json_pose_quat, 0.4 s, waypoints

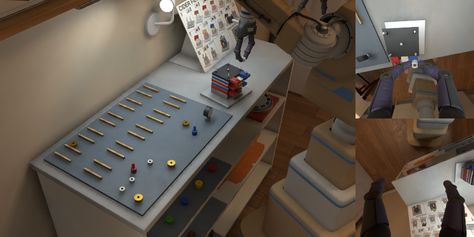R 387 -134 267, 0 0 -100, 0 100 0, 126, tips 0 -74 146, 0 74 147. L 400 170 167, 0 0 -100, 26 -97 0, 10, tips 0 14 146, 0 -13 146. Base. Camera -552 1030 871, 67 -41 -62, -52 -86 0
{"right": {"position": [0.387, -0.134, 0.267], "rotation": [0.002, 0.000, -1.000, 0.000], "gripper": 0.126, "thumb": [0.000, -0.074, 0.146], "index": [0.000, 0.074, 0.147]}, "left": {"position": [0.400, 0.170, 0.167], "rotation": [0.002, -0.991, -0.130, 0.000], "gripper": 0.010, "thumb": [0.000, 0.014, 0.146], "index": [0.000, -0.013, 0.146]}, "base": [0.000, 0.000, 0.000]}

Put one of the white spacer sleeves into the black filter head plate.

{"right": {"rotation": [0.001, 0.000, -1.000, 0.001]}, "left": {"position": [0.409, 0.170, 0.152], "rotation": [0.002, -0.991, -0.131, -0.002], "gripper": 0.000, "thumb": [0.000, 0.008, 0.144], "index": [0.000, -0.004, 0.143]}}
